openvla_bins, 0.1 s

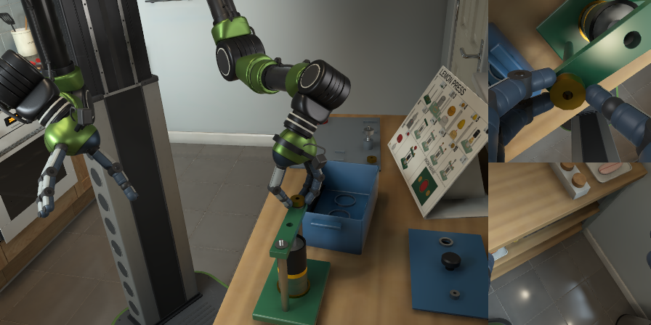R -250 59 735, 36 90 -25, -71 9 -70, 126, tips 0 -75 146, 12 74 147, -12 74 147. L 108 73 917, 10 88 47, -89 29 -36, 23, tips 0 21 144, 12 -20 146, -12 -19 146. Base. Camera 707, -9 -88 -47

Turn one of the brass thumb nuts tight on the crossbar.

128 128 128 128 128 128 255 128 128 128 128 128 128 128 128 128 128 128 128 124 94 107 49 128 128 128 128 128 128 128 128 128 128 128 128
